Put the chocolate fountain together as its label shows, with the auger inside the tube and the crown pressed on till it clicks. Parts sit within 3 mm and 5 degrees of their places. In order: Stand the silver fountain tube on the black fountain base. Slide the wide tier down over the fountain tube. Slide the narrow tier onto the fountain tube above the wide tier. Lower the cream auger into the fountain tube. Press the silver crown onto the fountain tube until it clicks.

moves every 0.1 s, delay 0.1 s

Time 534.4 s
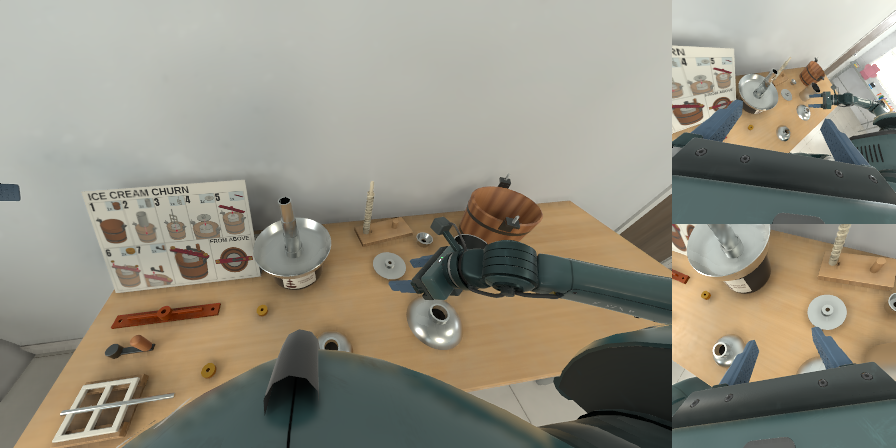C544 R542612322456578545571500570075e630554262 L410537298570546555572462441110e371569219 E492544

R545521480499498499500
R544523481499498499500
R541526484
R537529487499499500500
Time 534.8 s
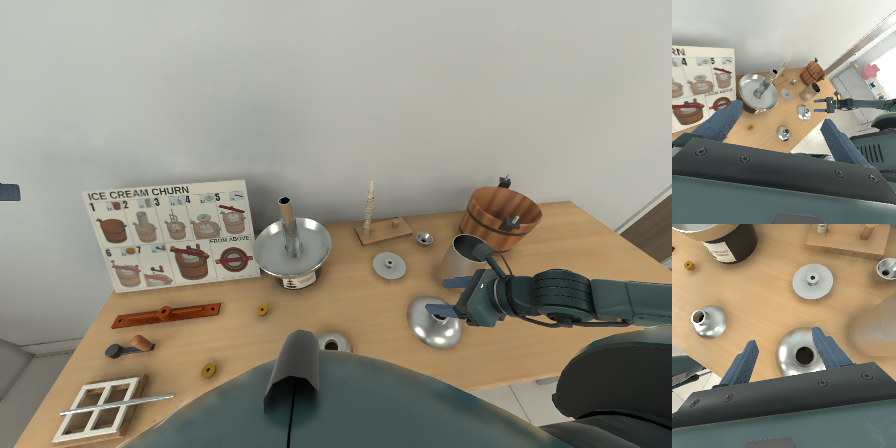C544 R562621313456579542569500572075e633532254 L410537298570546555572462441110e371569219 E492544

R523527493
R508523499
R500514503
R499506502
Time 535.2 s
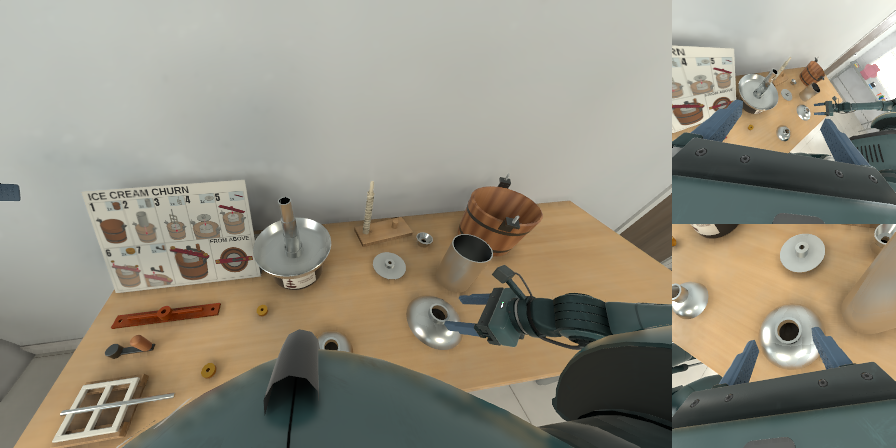C544 R572632310455579541568500573075e633533253 L410537298570546555572462441110e371569219 E492544

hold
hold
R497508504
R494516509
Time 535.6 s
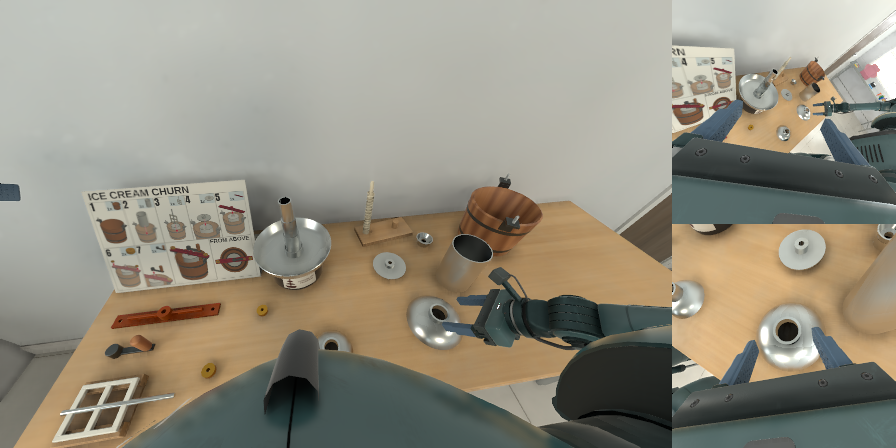C544 R572634311456580541568500573075e633535254 L410537298570546555572462441110e371569219 E492544

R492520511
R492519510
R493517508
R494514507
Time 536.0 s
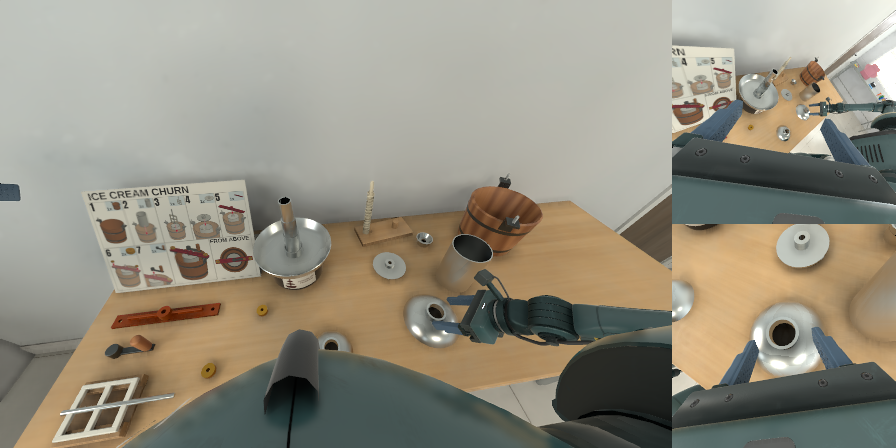C544 R568643315456580541568501573075e632548257 L410537298570546555572462442110e371569219 E492544

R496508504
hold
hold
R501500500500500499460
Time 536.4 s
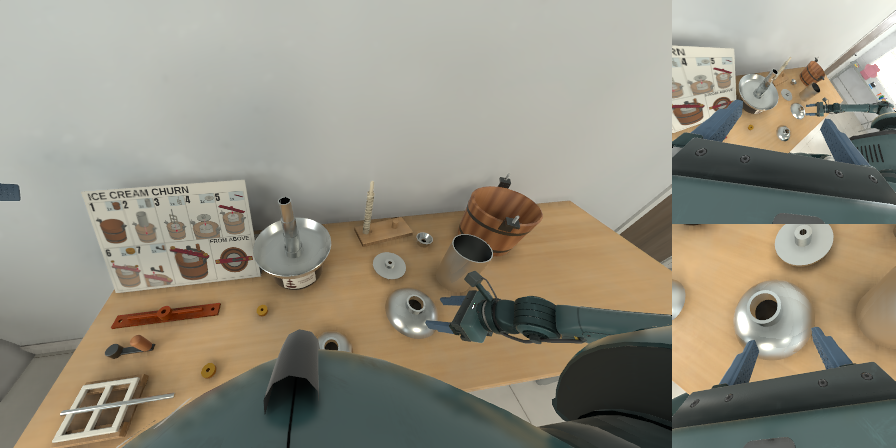C544 R567646316456580541568500573075e632550257 L410537298570546555572462442110e371569219 E492544

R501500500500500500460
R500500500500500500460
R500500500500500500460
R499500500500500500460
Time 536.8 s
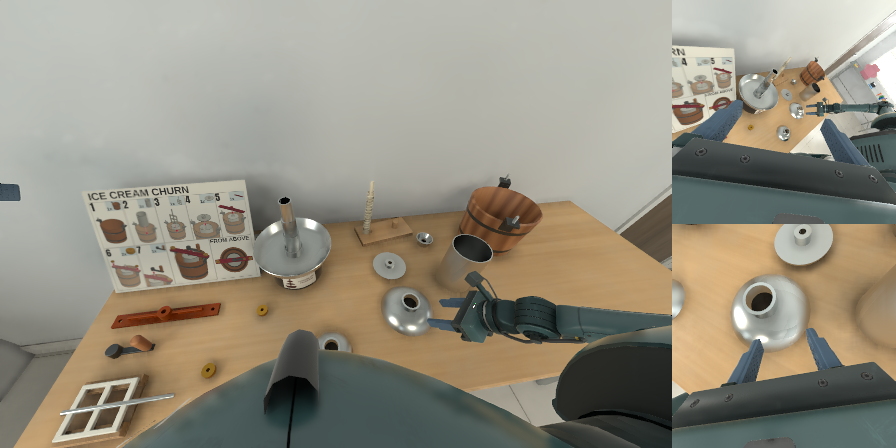C544 R567646316456580541568500573056e632550257 L410537298570546555572462442110e371569219 E492544

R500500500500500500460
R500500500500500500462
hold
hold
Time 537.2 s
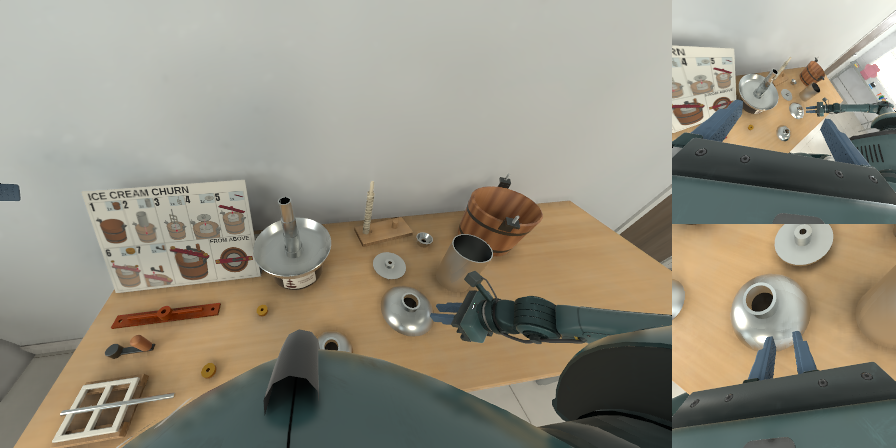C544 R567646316456580541568500573020e632550257 L410537298570546555572462442110e371569219 E492544

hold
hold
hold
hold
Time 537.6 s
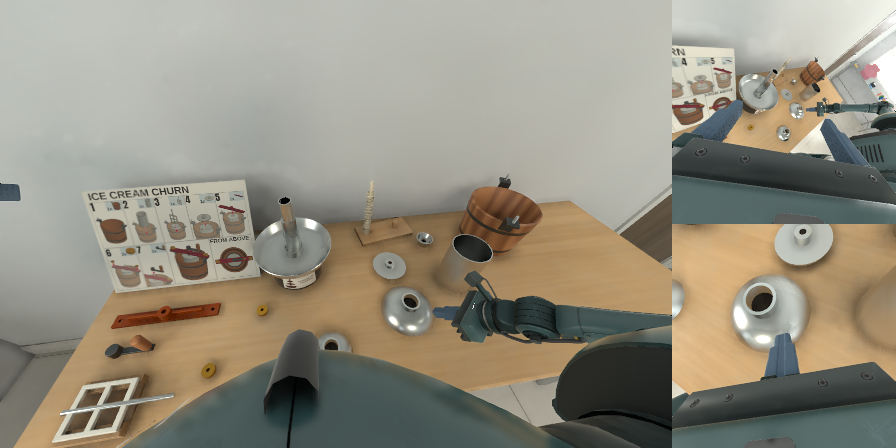C544 R567646316456580541568500573000e632550257 L410537298570546555572462441110e371569219 E492544

hold
R493493502500500500540
R486486505500500500540
R479479507500500500540
R476477508500500500540
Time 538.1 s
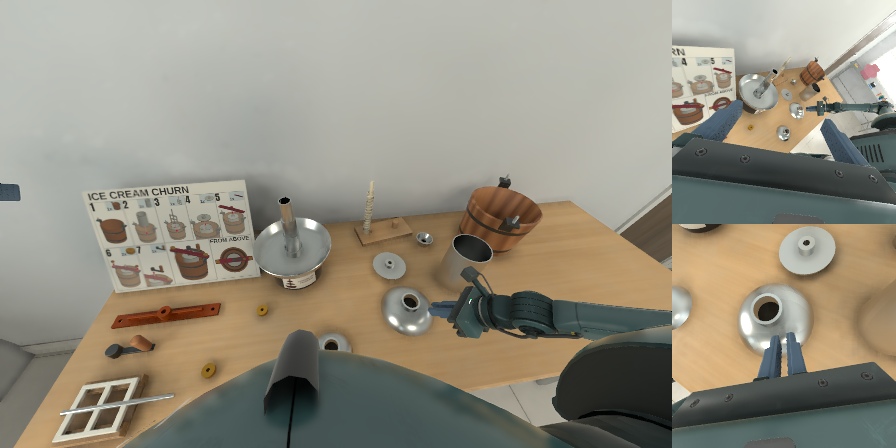C544 R563642318456580541568500573014e632550257 L410537298570546555572462442110e371569219 E492544

R480480507500500500540
R487487504500500500540
R494494502500500500538
R498498501
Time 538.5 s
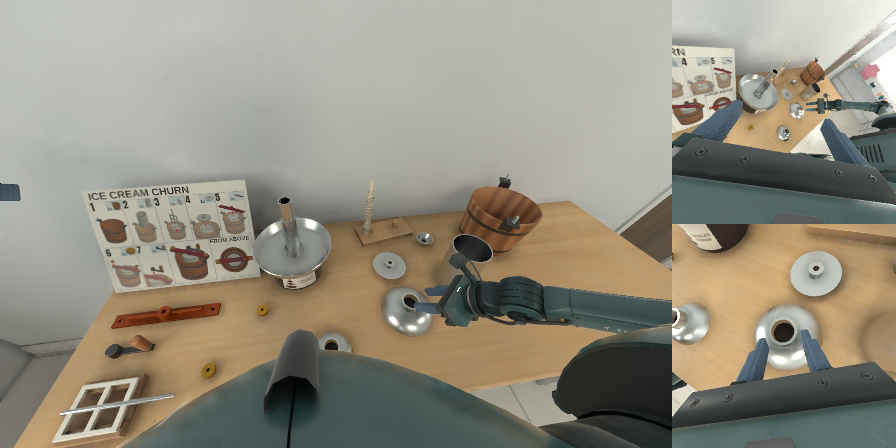C544 R556634320456580541569500573050e631552259 L410537298570546555572462442110e371569219 E492544

hold
hold
R496508502
R492517505e495517508
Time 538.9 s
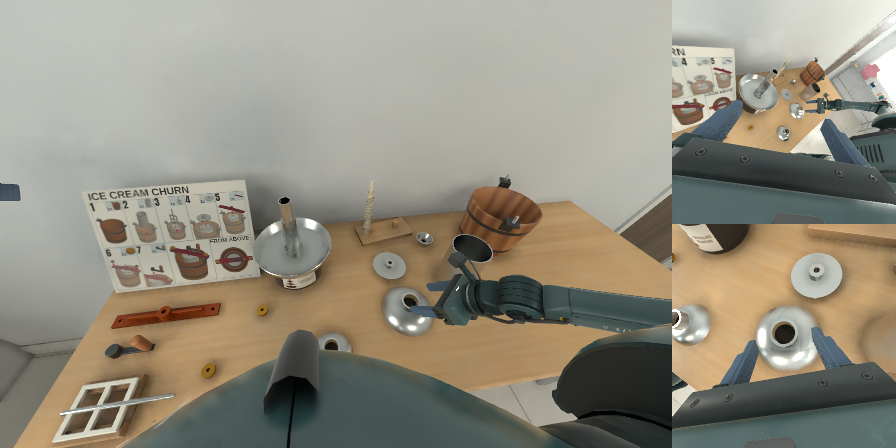C544 R555634320456580541568500573074e631552259 L410537298570546555572462441110e371569219 E492544

R491521506
R491519508
R492517506
R494513505
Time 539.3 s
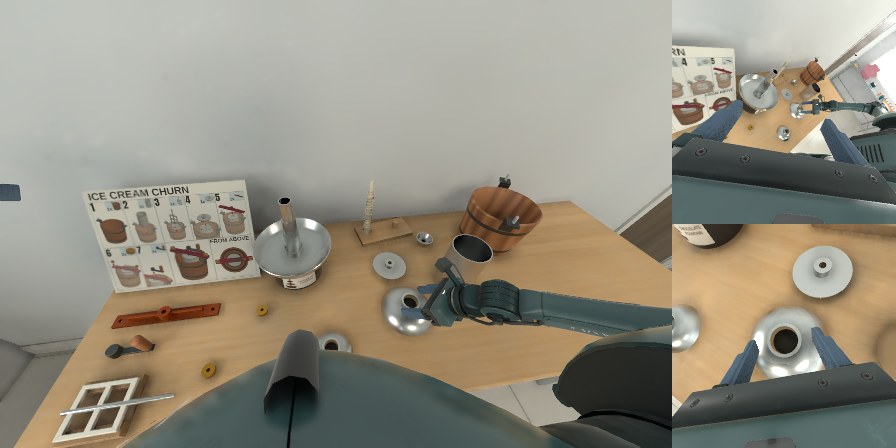C544 R551643323456580541568500573074e629560262 L410537298570546555572462442110e371569219 E492544

R497508503
hold
hold
R500499500500500500460
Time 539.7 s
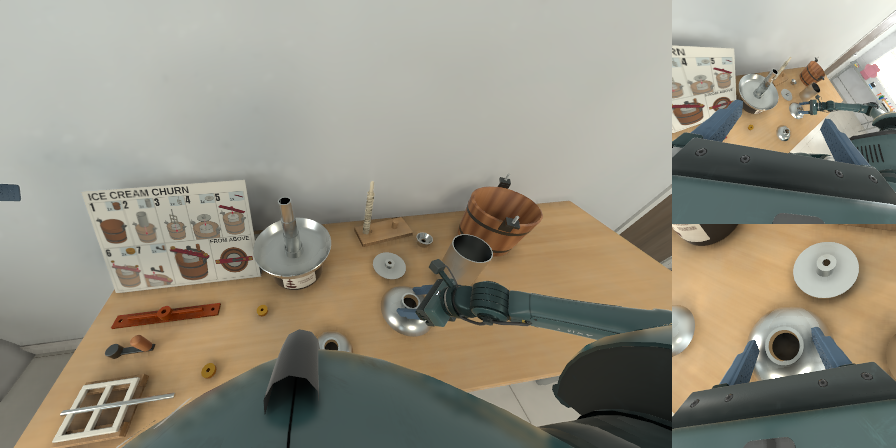C544 R550646324456580541568500573074e627564263 L410537298570546555572462442110e371569219 E492544

R500500500500500500460
R500500500500500500460
R500500500500500500460
R500500499500500500460
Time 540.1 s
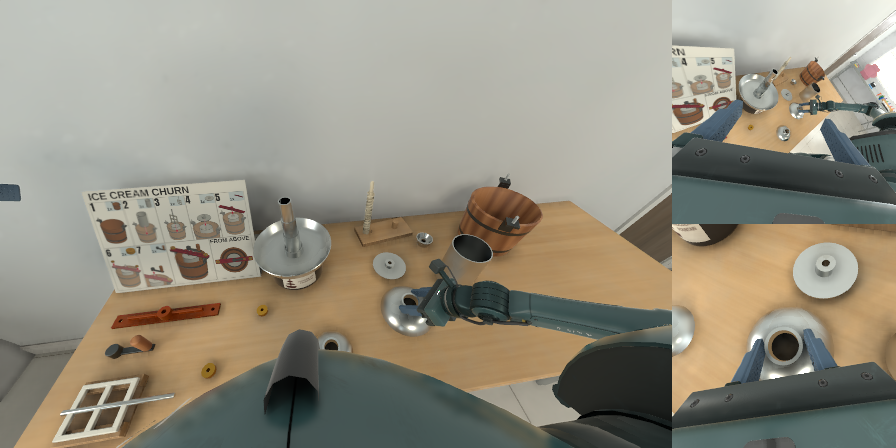C544 R550646324456580541568500573048e627564263 L410537298570546555572462441110e371569219 E492544

R501501500500500500460
R500501500500500500490
R500501500500500500490
R500501500500500500490
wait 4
R500487500
R500472500
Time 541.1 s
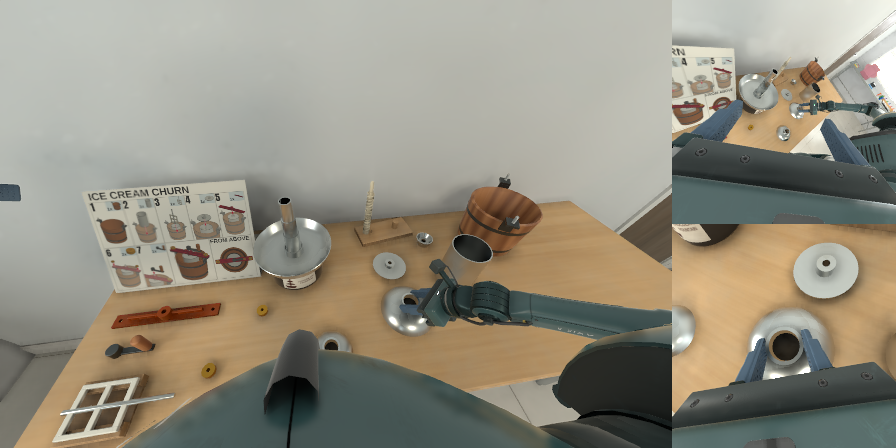C544 R550645324456580541568500573047e627564263 L410537298570546555572462441110e371569219 E492544

R498455502
R497446502
R495443502
R493445503
